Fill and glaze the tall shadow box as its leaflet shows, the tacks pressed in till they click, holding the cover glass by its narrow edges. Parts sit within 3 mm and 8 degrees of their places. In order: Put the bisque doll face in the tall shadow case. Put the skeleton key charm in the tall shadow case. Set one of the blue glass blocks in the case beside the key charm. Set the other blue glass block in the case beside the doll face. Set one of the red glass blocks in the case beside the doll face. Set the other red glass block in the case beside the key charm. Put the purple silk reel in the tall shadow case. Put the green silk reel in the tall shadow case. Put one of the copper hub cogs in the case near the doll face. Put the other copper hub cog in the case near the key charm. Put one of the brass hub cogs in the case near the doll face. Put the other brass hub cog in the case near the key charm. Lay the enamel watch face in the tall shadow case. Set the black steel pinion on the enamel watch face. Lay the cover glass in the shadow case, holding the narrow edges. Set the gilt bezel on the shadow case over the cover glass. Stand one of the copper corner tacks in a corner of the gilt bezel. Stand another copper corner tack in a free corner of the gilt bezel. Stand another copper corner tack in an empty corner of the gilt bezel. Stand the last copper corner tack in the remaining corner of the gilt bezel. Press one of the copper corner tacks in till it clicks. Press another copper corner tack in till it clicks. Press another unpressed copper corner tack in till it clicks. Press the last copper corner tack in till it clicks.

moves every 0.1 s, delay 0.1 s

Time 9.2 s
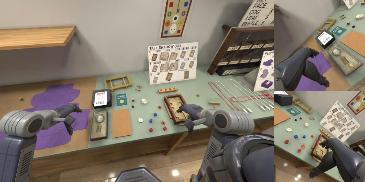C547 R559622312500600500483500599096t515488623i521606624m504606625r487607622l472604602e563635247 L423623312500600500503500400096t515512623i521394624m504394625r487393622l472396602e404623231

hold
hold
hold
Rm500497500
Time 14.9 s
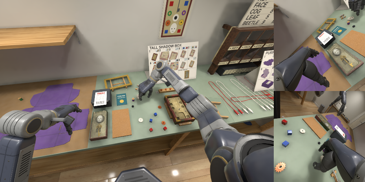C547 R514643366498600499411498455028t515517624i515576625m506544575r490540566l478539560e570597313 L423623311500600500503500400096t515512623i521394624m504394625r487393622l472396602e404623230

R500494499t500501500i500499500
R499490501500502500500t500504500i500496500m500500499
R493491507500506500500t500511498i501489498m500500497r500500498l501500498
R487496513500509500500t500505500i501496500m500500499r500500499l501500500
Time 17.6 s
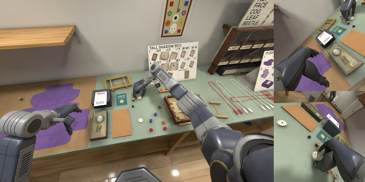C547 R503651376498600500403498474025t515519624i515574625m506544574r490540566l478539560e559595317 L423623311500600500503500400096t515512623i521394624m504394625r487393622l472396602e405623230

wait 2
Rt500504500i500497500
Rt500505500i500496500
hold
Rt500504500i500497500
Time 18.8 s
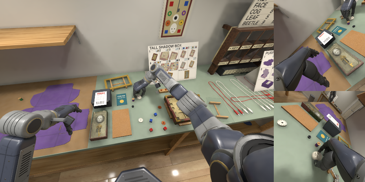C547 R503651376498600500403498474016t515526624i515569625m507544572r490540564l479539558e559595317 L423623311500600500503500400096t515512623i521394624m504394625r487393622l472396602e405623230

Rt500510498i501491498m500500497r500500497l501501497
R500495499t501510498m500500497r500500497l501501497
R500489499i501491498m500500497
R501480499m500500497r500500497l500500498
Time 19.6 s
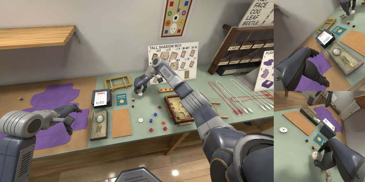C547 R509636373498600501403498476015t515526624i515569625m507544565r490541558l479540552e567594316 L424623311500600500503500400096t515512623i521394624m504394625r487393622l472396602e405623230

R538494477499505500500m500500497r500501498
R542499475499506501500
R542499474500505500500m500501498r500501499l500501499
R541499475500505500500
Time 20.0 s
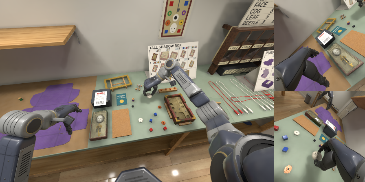C547 R527635362498600501401498484016t515526624i515569625m507545563r490542556l478541551e583602304 L423623311500600500503500400096t515512623i521394624m504394625r487393622l472396602e404623230

R541500475499505500500
R541500475499505500500e523511470
R541499475500505500500e521509469
R542499475500505500500e518510469
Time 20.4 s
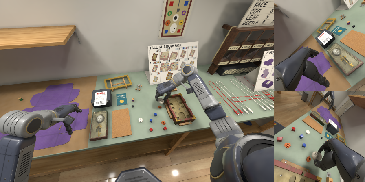C547 R544636353497600501400497492016t515526624i515569625m507545562r490542556l478542551e593609290 L423623311500600500503500400096t515512623i521394624m504394625r487393622l472396602e404623230

R542500475500505500500e515509470
R541500475499505500500
R540500475499505499500
R538502477500505499500e512502471
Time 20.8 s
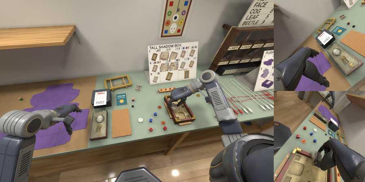C547 R564636341498600501400498501016t515526624i515569625m507545562r490542556l478542551e599613276 L423623311500600500503500400096t515512623i521394624m504394625r487393622l472396602e404623230

R534506480500504500500e514497473
R521514487e506501481
R508520494499501500500e498505491
R501516498
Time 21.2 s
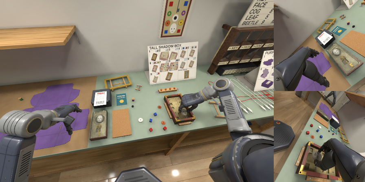C547 R572643337497600501400497504016t515526624i515569625m507545562r490542556l478542551e601614267 L423623312500600500503500400096t515512623i521394624m504394625r487393622l472396602e404623231

R500509499
R500504499
R500501499
hold
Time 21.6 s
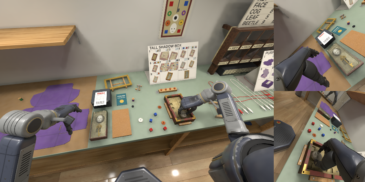C547 R572645337498600500400498504016t515526624i515569625m507545562r490542556l478542551e601614266 L423623311500600500503500400096t515512623i521394624m504394625r487393622l472396602e404623231

hold
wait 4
R499500500501499500500
R499500500501498500500
R499500499500498501500
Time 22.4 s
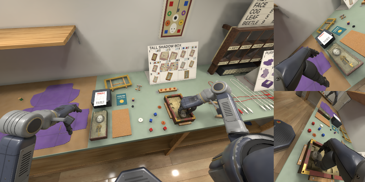C547 R572645337498600501400498503016t515526624i515569625m507545562r490542556l478542551e601614266 L423623311500600500503500400096t515512623i521394624m504394625r487393622l472396602e404623231

R499501499500498501500
R499503499500498500500
R499505499
R499506499
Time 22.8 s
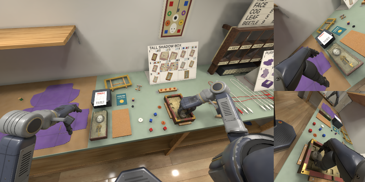C547 R572646337497600501400497500016t515526624i515569625m507545562r490542556l478542551e601615267 L423623311500600500503500400096t515512623i521394624m504394625r487393622l472396602e404623230

R500504499
R500502499
R500501499
hold
hold
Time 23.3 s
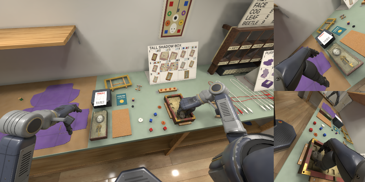C547 R572647337497600501400497500016t515526624i515569625m507545562r490542556l478542551e600615267 L423623312500600500503500400096t515512623i521394624m504394625r487393622l472396602e404623231

Rt500505499i501495499
Rt499500500i500499500
Rt500498500i500502500
Rt500497500i500503500
Rt500496500i500503500
Ri500502500
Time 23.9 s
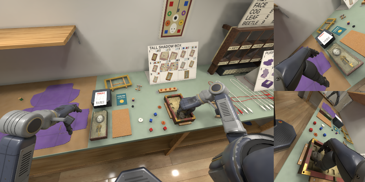C547 R572647337497600501400497500018t515526624i515572625m507545562r490542556l478542551e600615267 L423623312500600500503500400096t515512623i521394624m504394625r487393622l472396602e404623231

Rt500495501
Rt500495501
Rt500494501
hold
Rt500494500
hold
Rt500494500
hold
R501495499t500494501
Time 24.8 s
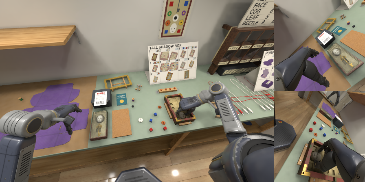C547 R572648337497600501400497500021t515523623i515573625m507545562r490542556l478542551e600615267 L423623312500600500503500400096t515512623i521394624m504394625r487393622l472396602e404623231

R501486499
R499477499500501500500t500499501m500499504r500499502l500499501
R498472499500503500500t500502500m500498507r500498506l501498505
R494476498500507500500i500501500m500499509l500499504
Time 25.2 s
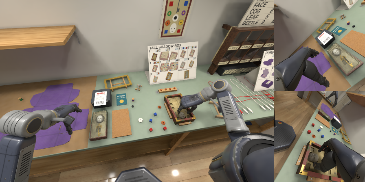C547 R571637337497600501400497504025t515518625i515573625m507543567r490540560l478540554e602613268 L423623311500600500503500400096t515512623i521394624m504394625r487393622l472396602e404623230

R490484498500513500500l501498504e500502493
R488489497500516500500m500500505r500500502l501498503
R488491497500517500500r500500502l501499503
R487492498500517500500r500500502
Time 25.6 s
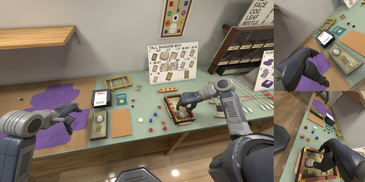C547 R566633336498600501404498528024t515519624i515574625m507543574r490540563l479539558e600616264 L423623311500600500503500400096t515512623i521394624m504394625r487393622l472396602e404623231

R487492498500517500500r500500502
R487492497499517500500r500500502l500500501
R487491497499517500500l500500501
R488491498500516499500l500500501
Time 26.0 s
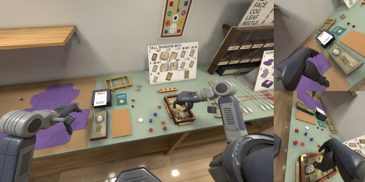C547 R561630335498600501413498549024t515519624i515574625m507543574r490540565l479539559e596619261 L423623312500600500503500400096t515512623i521394624m504394625r487393622l472396602e404623231

R488492498500516500500r500500501
R487492497500517500500e495505497
R487492497500517499500
R488492498500517500500
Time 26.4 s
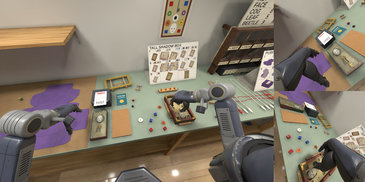C547 R555625335499600501431499572024t515519624i515574625m507543574r490540566l479539559e594622260 L423623312500600500503500400096t515512623i521394624m504394625r487393622l472396602e404623231

R487492498500517500500
R487492497499517500500
R487492497499517499500
R488492498500516499500
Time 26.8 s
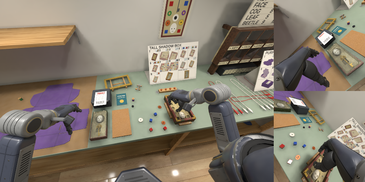C547 R550622334500600500450500586024t515519624i515574625m507543574r490540566l479539559e591623262 L423623312500600500503500400096t515512623i521394624m504394625r487393622l472396602e404623231

R489492498500514500500
R491494498500512500500
R494496498500509500500
R496497498500506500500
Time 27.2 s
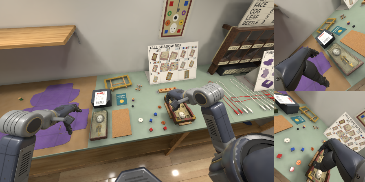C547 R546620333500600500467500594024t515519624i515574625m507543574r490540566l479539559e590623266 L423623312500600500503500400096t515512623i521394624m504394625r487393622l472396602e404623231

hold
hold
hold
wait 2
B500495500
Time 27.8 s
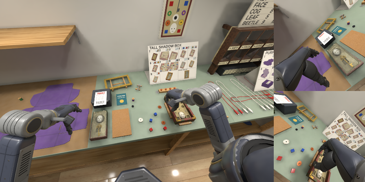C547 R545620333500600501469500595024t515519624i515574625m507543574r490540566l479539559e590623267 L423623312500600500503500400096t515512623i521394624m504394625r487393622l472396602e404623231

B501488500
B501479500
B501471500
B501464501
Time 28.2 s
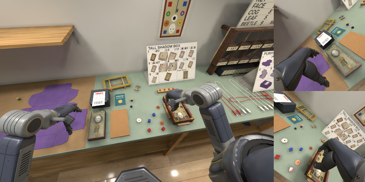C547 R546619334501600501469500595024t515519624i515574625m507543574r490540566l479539559e591623267 L424623312500600500503500400096t515512623i521394624m504394625r487393622l472396602e405623231

B502457501
B503451500
B503446500
B502442501
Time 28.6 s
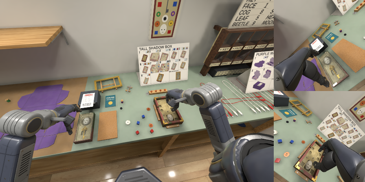C547 R546619334501600501469500595024t515519624i515574625m507543574r490540566l479539559e594623268 L424623312500600500503500400096t515512623i521394624m504394625r487393622l472396602e408623232

B502438501
B503434501
B504432501
B503432501
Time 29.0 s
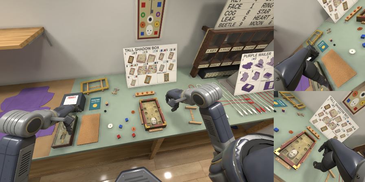C547 R545619334501600501469500595024t515519624i515574625m507543574r490540566l479539559e594623268 L423623312500600500503500400096t515512623i521394624m504394625r487393622l472396602e408623232

B503432501
B503432501
B503434501
B503437500
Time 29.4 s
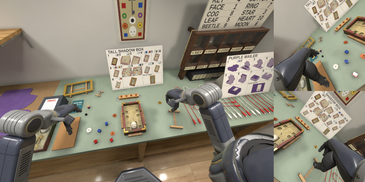C547 R545620333500600501469500595024t515519624i515574625m507543574r490540566l479539559e593623268 L423623311500600500503500400096t515512623i521394624m504394625r487393622l472396602e408623231

B503441500
B502446501
B502451501
B502457500
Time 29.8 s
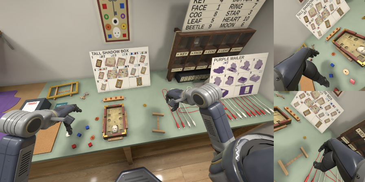C547 R545620333500600500469500595024t515519624i515574625m507543574r490540566l479539559e592623267 L423623311500600500503500400096t515512623i521394624m504394625r487393622l472396602e406623231

B502464500
B501471501
B501479501
B501487500
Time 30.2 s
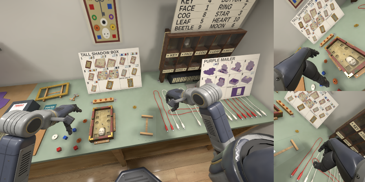C547 R545620333500600500469500595024t515519624i515574625m507543574r490540566l479539559e590623267 L423623311500600500503500400096t515512623i521394624m504394625r487393622l472396602e404623231

B500494500
hold
hold
hold
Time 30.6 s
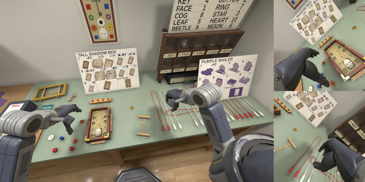C547 R545620333500600501469500595024t515519624i515574625m507543574r490540566l479539559e590623267 L423623311500600500503500400096t515512623i521394624m504394625r487393622l472396602e404623231

hold
hold
hold
Li498500500m500512501r500507501l500501500
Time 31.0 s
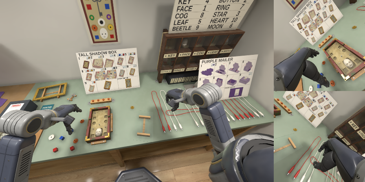C547 R545620333500600500469500595024t515519624i515574625m507543574r490540566l479539559e590623267 L423623312500600500503500400096t515512623i521394624m504394625r487393622l472396602e404623231

Li496500500m500543488r500533498l502518507
Li495500500m501559464r502562474l505549500
Li496500500m502546454r502556453l507563475
Lm502522464r503533451l505546453
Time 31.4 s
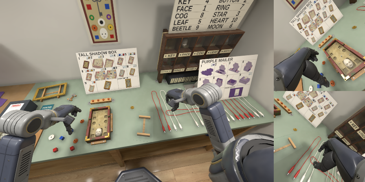C547 R545620333500600501469500595024t515519624i515574625m507543574r490540566l479539559e590623267 L423623312500600500503500400077t515512623i517395624m505445604r487442610l474429608e404623231

Lm501505484l503519460
Lm501502493r500501490l500501479
Lm500500495l501500496
L498500501500499500500t500493501i500512501r500499496l501499496
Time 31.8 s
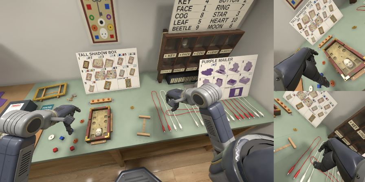C547 R545620333500600501469500595024t515519624i515574625m507543574r490540566l479539559e590623267 L423623312500600500503500400072t515512623i515395624m506457577r490460570l478462563e404623231

L495501507500496500500t500488501i500517501
L491502513500492500500t500488501i500515501r500500497
L486504519500488500500t500487500i500513500
L483505524501486501500t500487500i500514500
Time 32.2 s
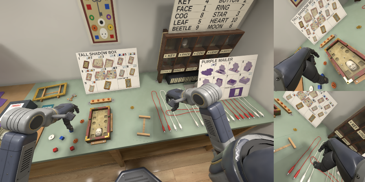C547 R545620333500600501469500595024t515519624i515574625m507543574r490540566l479539559e590623267 L420624316500600499512499401052t515500624i515411625m506456574r490460567l479461560e403622235

L481505528501484501500t500487500i500513500
L480505529501483500500t500488500i500512500
L480505529501483500500t500489500i500511500e493491521
L480506529501483501500t500490500i500511500e493490522
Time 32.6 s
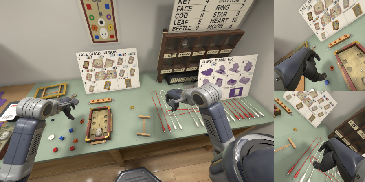C547 R545620333500600501469500595024t515519624i515574625m507543574r490540566l479539559e590623267 L411626329500600500536500407029t515486624i515427625m506456574r490460567l479461559e400618244

L480506529501483501500t500491500i500510500
L480506528500483501500t500490500i500505500
L480505529501483501500t500490500i500503500
L480505529501483500500t501488497i502513496m500500499r500500498l500500499
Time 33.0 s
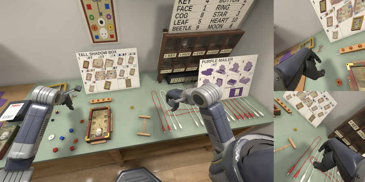C547 R545619333500600501469500595024t515519624i515574625m507543574r490540566l479539559e590623267 L401629344499600500562501421011t515472624i516437625m506456574r490460567l479461559e399614255

L480505529501483500500t500499500i500501500m500501500r500500499l500500501
L480505529501483501500t501493498i501507498m500500499l500500499e501484528
L480506529501483501500t502479492i503518492m500500498r500499498l500499498e502482529
L480506528501483501500t499500500i500499500m500500501r500500501l501500500
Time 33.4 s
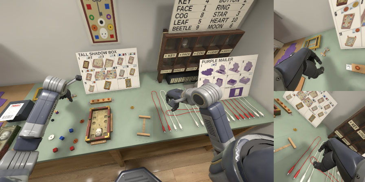C547 R545620333500600501469500595024t515519624i515574625m507543574r490540566l479539559e590623267 L392632357499600500580501440000t516462622i517448623m506456573r490460565l478461559e399607268

L480505529501483501500t499506502i498490503m500500501r500500501l500500501
L480506529500483501500t499508503
L481508527500484500500
L485512521501488500500
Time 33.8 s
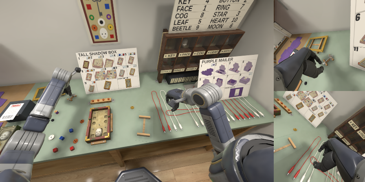C547 R545620333500600501469500595024t515519624i515574625m507543574r490540566l479539559e590623267 L384635369498600500592501460005t515467624i516439625m506456574r490460566l478461559e405598282

L492518511501493501500
L498519502
L500513499
L500507499
